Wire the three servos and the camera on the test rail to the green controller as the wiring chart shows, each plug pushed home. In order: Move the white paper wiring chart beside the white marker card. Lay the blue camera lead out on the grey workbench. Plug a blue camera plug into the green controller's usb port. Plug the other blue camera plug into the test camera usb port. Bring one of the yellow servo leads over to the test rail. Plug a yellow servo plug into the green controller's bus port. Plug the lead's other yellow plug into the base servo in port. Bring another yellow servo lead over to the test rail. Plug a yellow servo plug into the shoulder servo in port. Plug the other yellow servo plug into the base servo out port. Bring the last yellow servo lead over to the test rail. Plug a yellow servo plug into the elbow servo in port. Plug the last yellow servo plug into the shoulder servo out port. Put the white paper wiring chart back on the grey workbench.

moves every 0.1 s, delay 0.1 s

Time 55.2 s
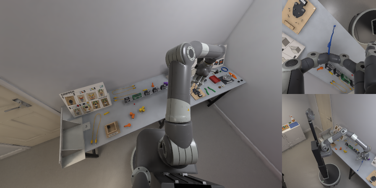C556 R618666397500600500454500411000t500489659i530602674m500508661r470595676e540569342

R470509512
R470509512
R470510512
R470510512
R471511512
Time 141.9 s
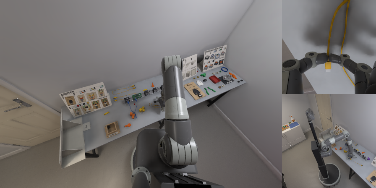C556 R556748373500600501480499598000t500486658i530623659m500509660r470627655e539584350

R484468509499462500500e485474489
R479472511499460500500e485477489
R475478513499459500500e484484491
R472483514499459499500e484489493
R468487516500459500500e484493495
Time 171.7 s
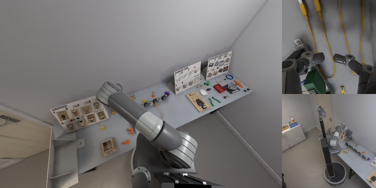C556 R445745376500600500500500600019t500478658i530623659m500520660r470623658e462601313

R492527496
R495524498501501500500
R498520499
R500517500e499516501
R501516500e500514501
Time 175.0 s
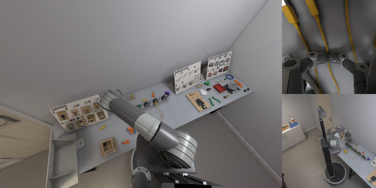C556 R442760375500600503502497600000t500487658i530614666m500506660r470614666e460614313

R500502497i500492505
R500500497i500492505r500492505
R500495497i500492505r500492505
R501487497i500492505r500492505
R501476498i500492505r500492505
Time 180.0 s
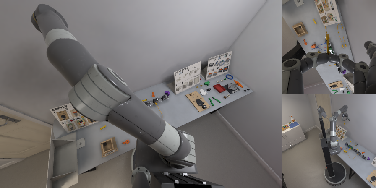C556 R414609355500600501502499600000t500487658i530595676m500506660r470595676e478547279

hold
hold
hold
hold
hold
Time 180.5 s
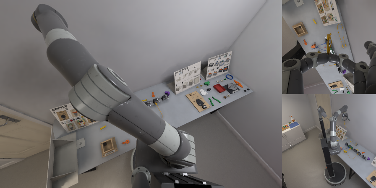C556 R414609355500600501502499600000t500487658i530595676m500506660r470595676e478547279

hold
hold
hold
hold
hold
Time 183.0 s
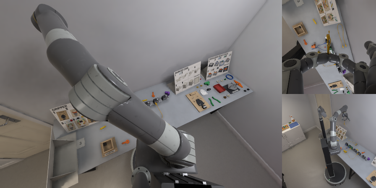C556 R414609355500600501502499600000t500487658i530595676m500506660r470595676e478547279

hold
hold
hold
hold
hold
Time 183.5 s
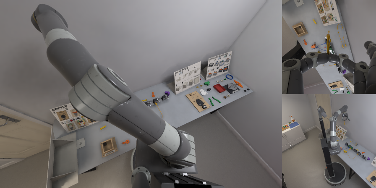C556 R414609355500600501502499600000t500487658i530595676m500506660r470595676e478547279

hold
hold
hold
hold
hold
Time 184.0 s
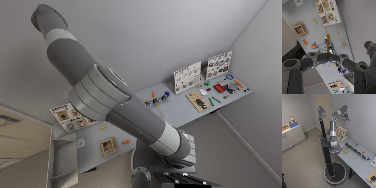C556 R414609355500600501502499600000t500487658i530595676m500506660r470595676e478547279

hold
hold
hold
hold
R503500501499500500500
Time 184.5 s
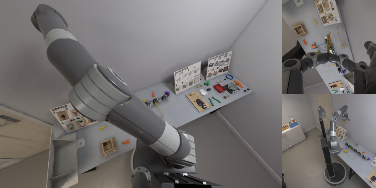C556 R414609355500600501502499600000t500487658i530595676m500506660r470595676e478547279

R506500501
R511499503499499501500
R517499504
R524499506500499500500
R529500507500498500500
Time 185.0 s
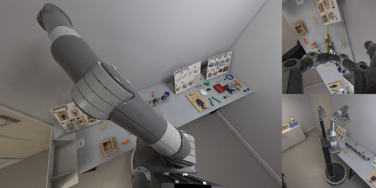C556 R420609357500600499501501600000t500487658i530595676m500506660r470595676e482543279

R534499509500497500500
R540499510
R547499512500497499500e521486496
R552499513500496499500e523486497
R557499514500496500500e527485499
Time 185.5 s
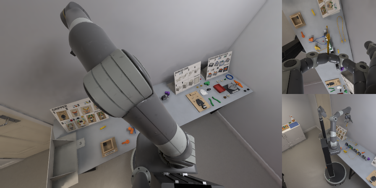C556 R442609362500600500495500600000t500487658i530595676m500506660r470595676e494535278

R564499517500496500500e529486500
R571499519500496499500e529487502
R575500519500496499500e529489504
R577500520500495499500e527491505
R579500520500495499500e523494507
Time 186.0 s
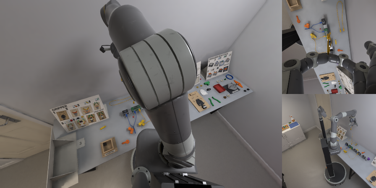C556 R479609372499600500487500599000t500487658i530595676m500506660r470595676e510528279

R579499520500495499500e519497510
R579500521500495499500e515499513
R579500521500495500500e511502518
R579500521500495500500
R579500521500495499500
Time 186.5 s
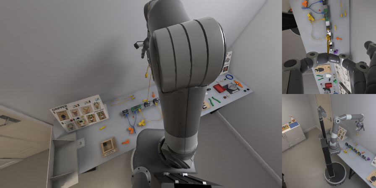C556 R527609385499600499476501597000t500487658i530595676m500506660r470595676e518528288

R579500520501495499500
R577502520501495499500
R575504519501495499500e514515538
R570508518501495499500e516517538
R564512517500495499500
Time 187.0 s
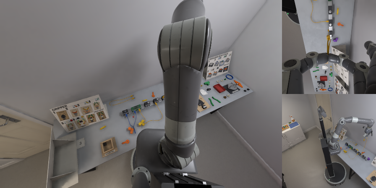C556 R569611396499600499466501594000t500487658i530595676m500506660r470595676e526536308

R558513515501496499500
R552513514501496500500
R546513512501496499500
R540514511501496499500
R532514509501497499500
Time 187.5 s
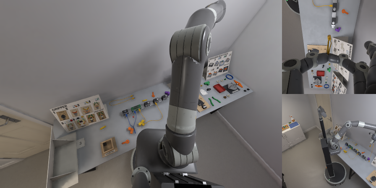C556 R597618404499600499459501591000t500487658i530595676m500506660r470595676e541546323

R527513508501498500500e514514514
R522513506501498500500
R517514505501498499500
R511513504501498499500
R506512502
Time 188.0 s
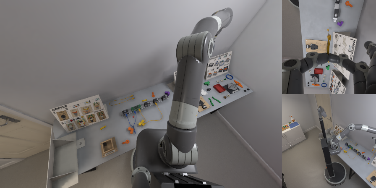C556 R608626407500600499455501590000t500487658i530595676m500506660r470595676e547553330

R502510501
R500507500500499500500
hold
R500501499
hold
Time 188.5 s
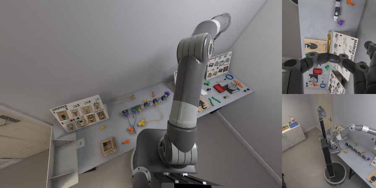C556 R609630407500600499454500589000t500487658i530595676m500506660r470595676e548553330

hold
hold
hold
R503501496
R508503490
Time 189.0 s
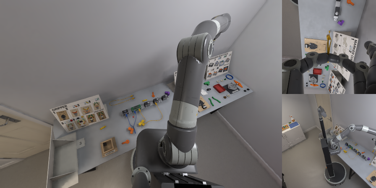C556 R609630407500600499454500589000t500487658i530595676m500506660r470595676e548553330

R514506482
R519508476
R521510473
R521510473
R520510473e503495493
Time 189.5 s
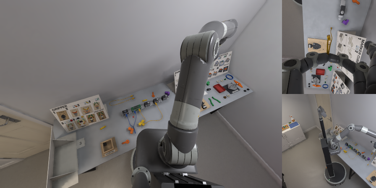C556 R618634396499600500454500589000t500487658i530595676m500506660r470595676e551549326

R520510473
R520511474
R520514474
R519518475
R518521476
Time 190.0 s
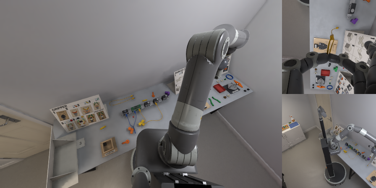C556 R630641381499600500454500589000t500487658i530595676m500506660r470595676e555547323

R518524475500502499500
R517528473500505499500
R515532470500509500500e506505505
R511535470500512500500
R506537469500514499500
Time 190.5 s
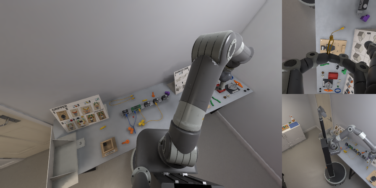C556 R639657366499600500463500593000t500487658i530595676m500506660r470595676e559549324

R502537468500515499500
R495536470500515500500
R487535473500514500500
R478535479500514499500e489505507
R472534484500514499500e485506509
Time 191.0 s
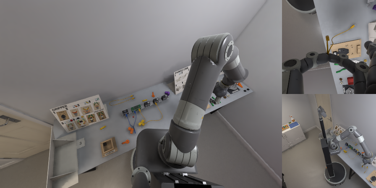C556 R634679349500600500493500600000t500487658i530595676m500506660r470595676e558551327

R467532488500513500500e485505509
R465531491500513500500
R464531495500512500500
R462531498500512500500
R461529500500512500500
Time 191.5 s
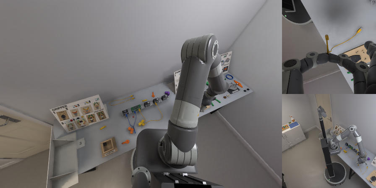C556 R617695345500600500516500599000t500487658i530595676m500506660r470595676e550555332

R461528502500512500500
R462528505500511500500e479514512
R462528507500511500500
R463529508500510500500
R465530506500509500500
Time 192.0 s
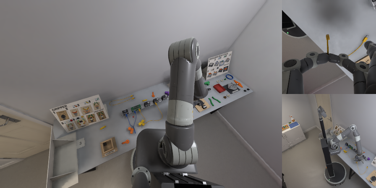C556 R594713348500600499539501592000t500487658i530595676m500506660r470595676e539562338

R472533502500508500500
R479537498501505500500e500522514
R485539489501502500500e509524514
R489538480e515525513
R490538475e513528514
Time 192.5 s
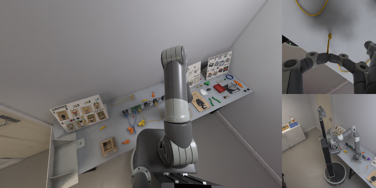C556 R584731345500600499547501588000t500487658i530595676m500506660r470595676e539575346

R490538474e505535515
R490538475e494542516
R490537477e487544515
R493528483e488537510
R496518489e490524506
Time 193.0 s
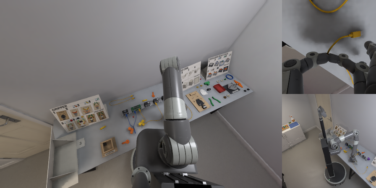C556 R578752331500600499547501588000t500487658i530595676m500506660r470595676e537597353

R499509494e495512503
Re498503501
hold
hold
hold
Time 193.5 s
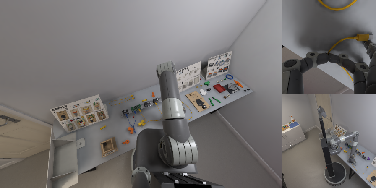C556 R578755330500600500547500588000t500487658i530595676m500506660r470595676e536600354

Rt500506496i500508496m500491493r500508496
Rt500497499i500520489m500504498r500517491
Rt500492500i500522487m500512500r500522487
Rt500490500i500520486m500514500r500520487
Ri500514489r500515489
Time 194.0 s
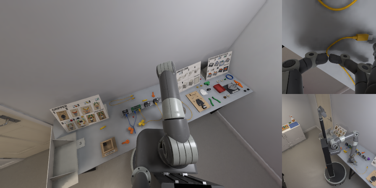C556 R578755330500600500547500588013t500481658i530618662m500517660r470618663e536600354

Rt500496500m500505500r500509492
Rm500501500
Rr500503497
Rr500503497
Rr500503497
Rr500503497
Rr500503497
R500499500r500503497
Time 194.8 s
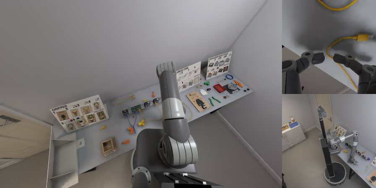C556 R578755330500600500547500588019t500478658i530624657m500520660r470619662e536600354

R500495500
R500490500r500506494
R499484500500495500500
R499478500500490501500
R501475503500484500500
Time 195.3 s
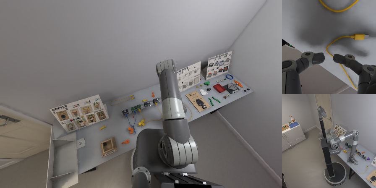C556 R577748330500600500540500592018t500478658i530624657m500520660r470619662e535593352

R503476506500477500500
R502481512499470500500e495481493
R503487516499465500500
R505493521500462500500
R506497525500462500500
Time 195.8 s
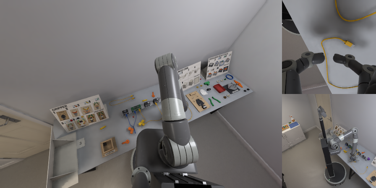C556 R579739337500600500482500598018t500478658i530624657m500520660r470619662e531585349

R505498527500461500500
R506499527500461500500
R506499526500463500500
R506499524500465500500
R504499521500471500500
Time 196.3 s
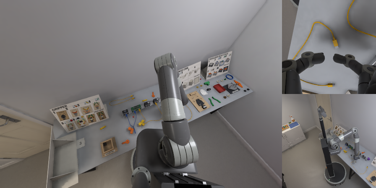C556 R582739351500600500420500561018t500478658i530624657m500520660r470619662e531585349

R503499516500477500500
R502499511500485500500
R502499506501491500500
R501500502
R500500500
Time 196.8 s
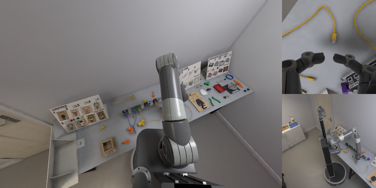C556 R583738357500600500407500537018t500478658i530624657m500520660r470619662e533584349

hold
hold
R498504498
R495508495
R494509493
R494510492e516498500
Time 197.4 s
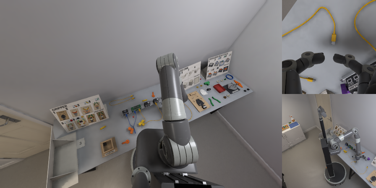C556 R582740355500600500407500538018t500478658i530624657m500520660r470619662e534585350

R493511492499500500500e537491497
R494511493e556486492
R494510494500501500500e565488488
R494509494e567493484
R494508494e565499482
